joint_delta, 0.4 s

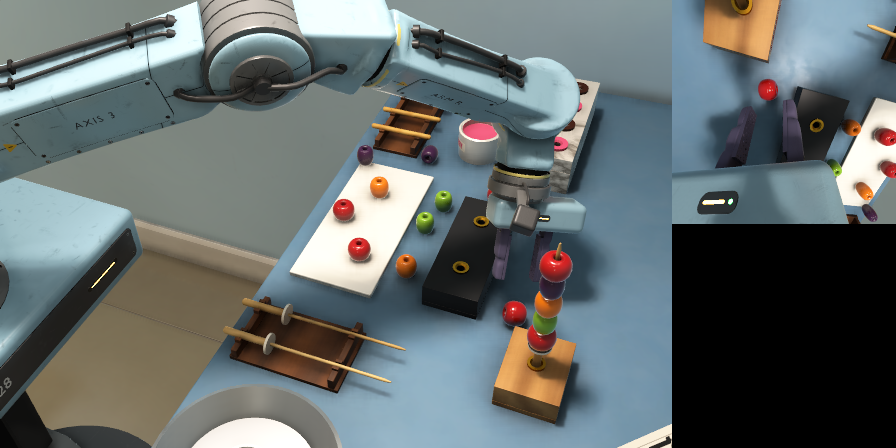R joints -30 71 12 52 -63 92 -95, 631 312 74, 4 -46 -89, -88 -43 18, 33. Torso joints 531. Camera 739 -334 740, -33 66 -68, 91 40 -5

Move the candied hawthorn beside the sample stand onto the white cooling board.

R476529476439479555449500
